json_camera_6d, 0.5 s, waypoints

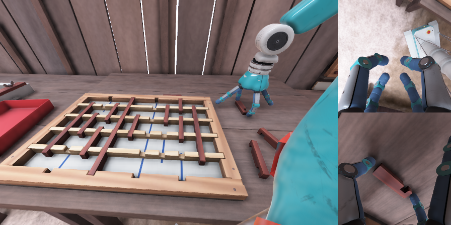R 276 -28 464, 0 79 62, -4 62 -79, 85, tips 0 -49 123, 95 0 110, 0 49 123, -96 0 109. L -435 80 -20, 1 79 61, 39 -56 73, 31, tips 0 22 123, 22 0 123, 0 -22 123, -22 0 123. Base. Head -43 38. Camera 277, 0 -79 -61
{"right": {"position": [0.276, -0.028, 0.464], "rotation": [0.999, 0.027, -0.036, -0.045, 0.616, -0.786], "gripper": 0.085, "thumb": [0.000, -0.049, 0.123], "index": [0.095, 0.000, 0.110], "middle": [0.000, 0.049, 0.123], "ring": [-0.096, 0.000, 0.109]}, "left": {"position": [-0.435, 0.080, -0.020], "rotation": [-0.922, -0.229, 0.312, 0.387, -0.562, 0.731], "gripper": 0.031, "thumb": [0.000, 0.022, 0.123], "index": [0.022, 0.000, 0.123], "middle": [0.000, -0.022, 0.123], "ring": [-0.022, 0.000, 0.123]}, "base": [0.000, 0.000, 0.000], "head": [-0.752, 0.658]}

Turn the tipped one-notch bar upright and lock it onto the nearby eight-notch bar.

{"right": {"position": [0.276, -0.028, 0.463], "rotation": [0.999, 0.027, -0.035, -0.045, 0.616, -0.786], "gripper": 0.059, "thumb": [0.000, -0.041, 0.123], "index": [0.096, 0.000, 0.109], "middle": [0.000, 0.039, 0.123], "ring": [-0.096, 0.000, 0.108]}, "left": {"position": [-0.435, 0.080, -0.021], "rotation": [-0.922, -0.229, 0.312, 0.387, -0.562, 0.731], "gripper": 0.031, "thumb": [0.000, 0.023, 0.123], "index": [0.023, 0.000, 0.123], "middle": [0.000, -0.022, 0.123], "ring": [-0.022, 0.000, 0.123]}, "base": [0.000, 0.000, 0.000], "head": [-0.752, 0.658]}
